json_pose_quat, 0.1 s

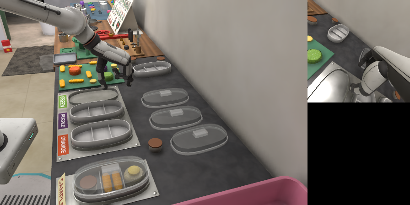R 531 212 71, 0 -1 -100, 95 31 0, 49, tips 21 18 177, 21 115 178, 9 62 105, -14 57 94, -30 56 85. Base. Camera 666 -704 563, 1 84 -54, 100 -1 1
{"arm": {"position": [0.531, 0.212, 0.071], "rotation": [0.003, 0.588, 0.809, -0.005], "gripper": 0.049, "thumb": [0.021, 0.018, 0.177], "index": [0.021, 0.115, 0.178], "middle": [0.009, 0.062, 0.105], "ring": [-0.014, 0.057, 0.094], "little": [-0.030, 0.056, 0.085]}, "base": [0.000, 0.000, 0.000]}

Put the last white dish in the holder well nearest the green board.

{"arm": {"position": [0.556, 0.258, 0.070], "rotation": [0.001, 0.584, 0.812, 0.003], "middle": [0.008, 0.062, 0.105], "ring": [-0.014, 0.057, 0.093]}}
